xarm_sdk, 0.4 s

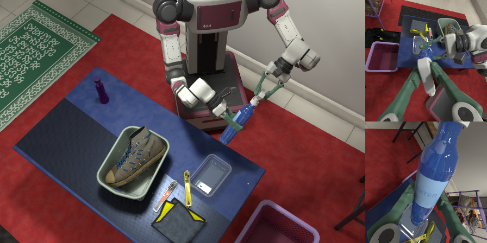R 536 0 241, 58 62 -53, 78 -23 58, 40. L 478 92 350, 37 -62 -70, -54 -75 38, 19. Camera 1237 -305 1570, -49 6 -87, 16 99 -2
right.set_servo_cartesian([536.0, 0.2, 241.0, 132.6, -38.1, 107.4])
right.set_gripper_position(341)
left.set_servo_cartesian([477.6, 92.0, 350.1, 151.4, -37.6, -17.4])
left.set_gripper_position(165)

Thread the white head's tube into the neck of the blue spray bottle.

right.set_servo_cartesian([535.9, -0.2, 240.8, 132.4, -37.5, 107.7])
right.set_gripper_position(277)
left.set_servo_cartesian([477.8, 91.9, 350.1, 156.5, -39.9, -25.1])
left.set_gripper_position(259)
